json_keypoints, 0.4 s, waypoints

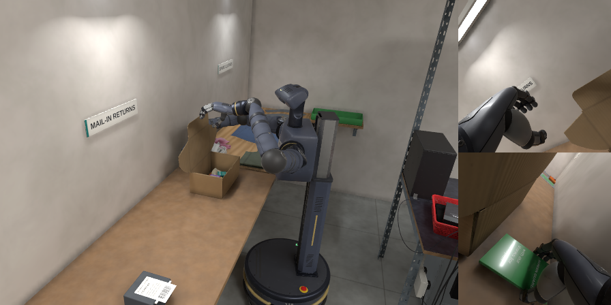R 636 -190 835, 1 2 -100, 34 94 2, 76, tips 16 2 125, 21 95 127, 4 91 125, -12 91 121, -28 103 103. L 467 205 1252, 60 -8 -79, -79 11 -61, 50, tips 15 -14 125, 21 -79 126, 4 -80 125, -12 -80 122, -27 -82 109. Base. Camera 263 1638 1742, 7 -91 -41, -100 -9 3
{"right": {"points": [634.1, -192.3, 955.2, 619.4, -235.0, 834.1, 651.7, -144.6, 836.4], "thumb": [15.7, 1.9, 124.6], "index": [20.6, 94.6, 127.1], "middle": [4.1, 91.3, 125.3], "ring": [-12.2, 91.5, 121.5], "little": [-28.0, 103.3, 102.9]}, "left": {"points": [394.0, 214.6, 1346.9, 439.1, 208.6, 1230.5, 494.0, 201.2, 1273.1], "thumb": [15.0, -14.5, 124.6], "index": [20.8, -79.1, 125.6], "middle": [4.2, -79.6, 125.3], "ring": [-12.0, -80.2, 121.9], "little": [-27.2, -81.8, 109.2]}, "base": [0.0, 0.0, 0.000]}

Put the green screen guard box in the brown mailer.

{"right": {"points": [596.7, -334.8, 1010.6, 583.2, -370.5, 889.7, 611.3, -294.1, 891.4], "thumb": [14.6, 13.1, 124.9], "middle": [4.6, 83.2, 124.5], "ring": [-12.8, 90.2, 121.7], "little": [-27.9, 103.4, 102.8]}, "left": {"points": [393.8, 214.6, 1346.9, 438.9, 208.7, 1230.6, 493.7, 201.3, 1273.0], "thumb": [15.2, -14.2, 124.6], "index": [20.8, -78.9, 125.6], "middle": [4.2, -79.4, 125.3], "ring": [-12.1, -80.5, 121.8], "little": [-27.2, -82.1, 109.3]}}
